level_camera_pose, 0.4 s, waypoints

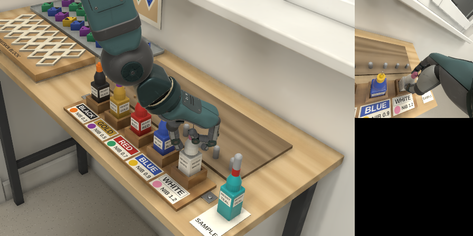R 57 514 639, -1 98 20, 100 0 3, 18, tips 15 24 124, 15 71 125, 6 43 74. Camera 606, 3 58 81, 100 -6 0
R514629410499598520600500503018t500500500i500500500m500500500

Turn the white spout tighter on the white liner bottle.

R514629410501597524600500498010t500504500i500494500
